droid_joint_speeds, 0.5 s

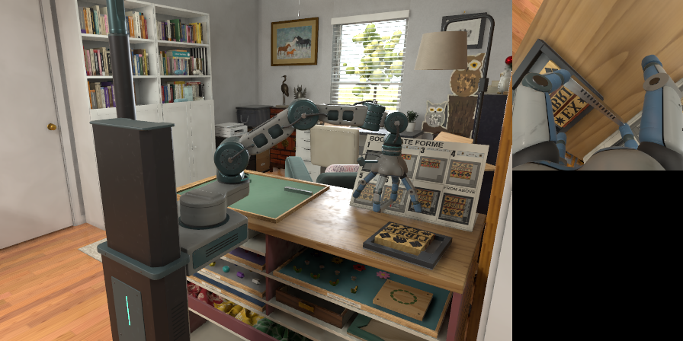R joints -6 63 51 51 11 80 -63, 482 -416 96, -5 1 -100, 100 -7 -5, 128, tips 0 -73 158, 103 0 153, 0 74 157, -103 0 153. Torso joints 594. Base. Camera -655 -725 500, 78 57 -26, 59 -81 -1

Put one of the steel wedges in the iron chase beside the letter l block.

[1.01, -0.82, 0.29, -0.39, 0.14, 0.09, -0.32, 0.29, 0.000, 0.000, 0.000, 0.000, 0.000, 0.000, 0.000, 0.000, 0.000, 0.000, 0.000, 0.000, -0.005, 0.000, 0.000, 0.000]
